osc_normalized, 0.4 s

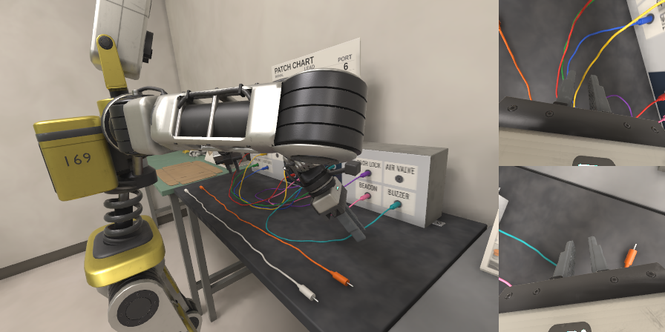R 416 -377 71, 33 -48 -82, -83 -56 -1, 22. L 419 213 106, 37 37 -85, 83 -54 13, 22. Base. Camera -5 -661 371, 48 84 -26, 85 -52 -12

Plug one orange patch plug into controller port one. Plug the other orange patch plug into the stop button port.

[-0.258, -0.047, -0.049, -0.002, 0.004, -0.402, 0.60, -0.294, 0.517, -0.157, 0.070, 0.071, 0.403, 0.59, 0.000, 0.000, 0.000]
